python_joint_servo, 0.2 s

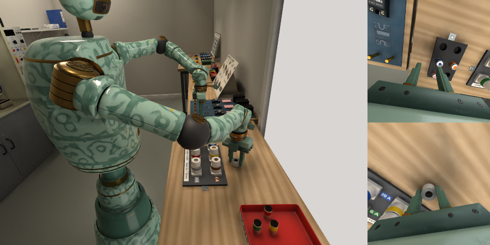R joints 68 21 -83 66 96 -93 -149, 535 -142 26, 0 1 -100, 67 -74 0, 34. L joints 101 37 -123 94 -105 72 -158, 483 224 105, 0 0 -100, -21 -98 0, 38. Torso joints 404. Base. Camera 234 -763 563, 13 88 -46, 98 -18 -6
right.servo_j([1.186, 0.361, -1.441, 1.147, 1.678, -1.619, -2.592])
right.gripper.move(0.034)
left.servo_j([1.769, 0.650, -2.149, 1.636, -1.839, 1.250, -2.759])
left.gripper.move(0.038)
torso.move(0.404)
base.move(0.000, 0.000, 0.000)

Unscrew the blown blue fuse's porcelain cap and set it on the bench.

right.servo_j([1.189, 0.355, -1.445, 1.143, 1.681, -1.628, -2.586])
right.gripper.move(0.046)
left.servo_j([1.744, 0.621, -2.144, 1.629, -1.852, 1.236, -2.723])
